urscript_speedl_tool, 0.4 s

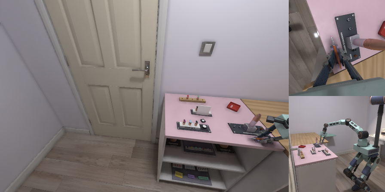R 649 552 390, 4 95 31, 14 -31 94, 20. Base. Camera 584, 0 57 82, 100 0 0

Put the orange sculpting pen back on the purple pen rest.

speedl(in_tool([0.021, 0.063, -0.174, 0.00, -0.01, 0.00]), a=5)
rq_move(217)
set_base([0.000, 0.000, 0.000])
